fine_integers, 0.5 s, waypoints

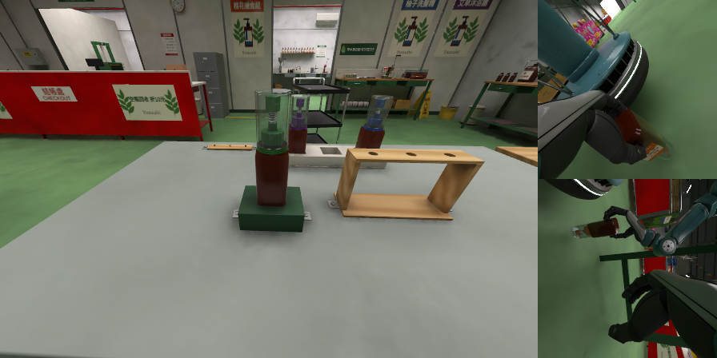R 487 75 292, 50 39 -77, -50 86 11, 52, tips 15 13 125, 24 80 126, 6 80 126. L 235 231 193, 0 0 -100, 79 61 0, 50, tips 15 -13 125, 24 -77 125, 6 -77 125. Base. Head 15 32. Camera 316 24 1067, 82 22 -53, 26 -97 0
48657,7451,29236,-6005,24106,3655,5200,1535,1329,12462,2432,8046,12587,597,8013,12565,23520,23123,19261,-13888,-28139,-33,4981,1515,-1252,12458,2396,-7739,12514,604,-7727,12513,0,0,0,2635,5592

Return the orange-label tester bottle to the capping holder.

48610,7462,29285,-6002,24094,3659,5226,1523,1346,12463,2429,8059,12586,592,7976,12559,23488,23120,19369,-13893,-28142,-45,3494,1808,-4599,11652,2250,-5969,12135,540,-6053,12029,-8699,-6275,764,2635,5612
